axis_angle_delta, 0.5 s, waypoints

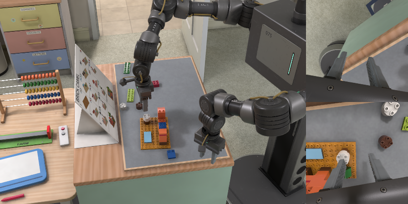R 588 -280 895, 0 0 -100, -22 -97 0, 48. L 499 100 872, 0 0 -100, 37 -93 0, 42. Base. Camera 1137 901 2035, -34 -68 -65, -88 47 -2

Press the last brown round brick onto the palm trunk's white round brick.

right position: -1.3 -7.8 -3.2; rotation: 0.01 0.00 1.00 26.2
left position: 0.0 -0.1 0.0; rotation: 0.47 0.86 -0.20 0.1
base: 0.0 0.0 0.0
